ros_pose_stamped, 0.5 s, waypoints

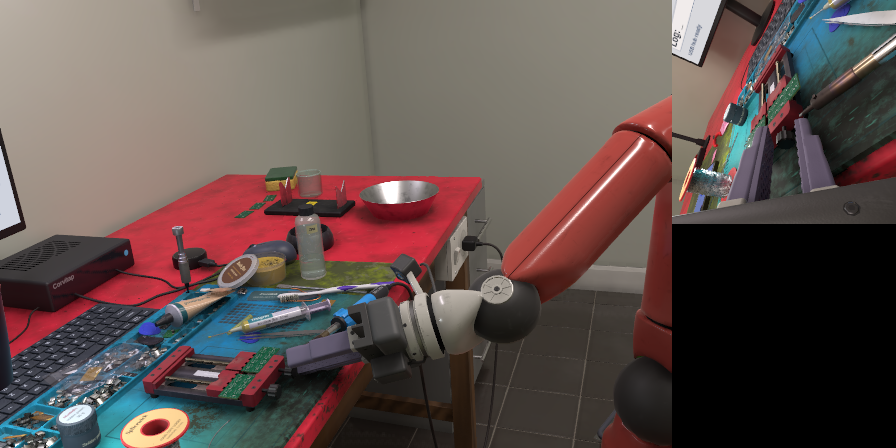R 429 285 25, 93 29 -24, 3 -70 -71, 20. Camera 101 863 402, 40 -86 -32, -91 -39 -10
pose: {position: {x: 0.4294, y: 0.2849, z: 0.0248}, orientation: {x: -0.762, y: 0.202, z: -0.521, w: 0.328}}
gripper: {position: 0.0197}

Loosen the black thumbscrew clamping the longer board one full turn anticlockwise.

pose: {position: {x: 0.4328, y: 0.2871, z: 0.0221}, orientation: {x: -0.762, y: 0.202, z: -0.521, w: 0.328}}
